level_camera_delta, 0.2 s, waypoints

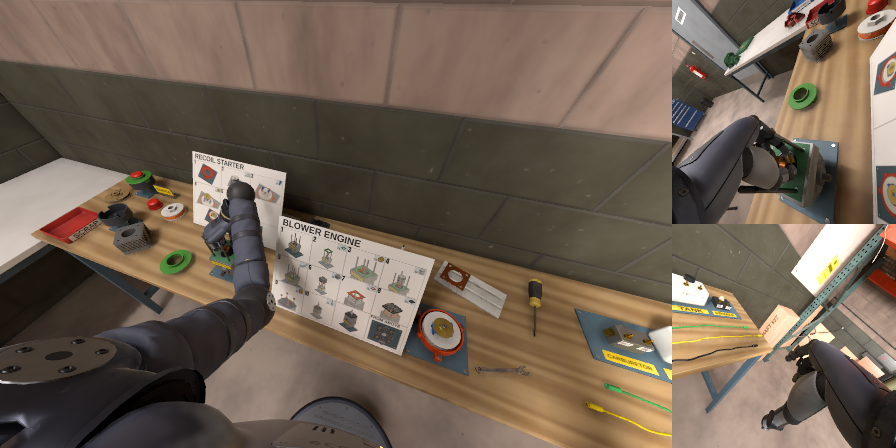R 744 499 -273, 33 94 8, 91 -34 23, 62, tips 15 -6 124, 15 99 125, 6 44 74, -10 40 66, -22 40 59. L -368 590 465, -1 100 -2, 94 1 34, 10, tips 15 -29 125, 15 -64 125, 6 -44 74, -10 -40 66, -22 -39 59. Base. Camera 1555, 0 72 69, 100 0 0

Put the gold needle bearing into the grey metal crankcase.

R500500500500500500499t500500500i500500500m500500500r500500500l500500500 L499505500500500500501t500500499i500500500m500500500r500500500l500500500 B500500500
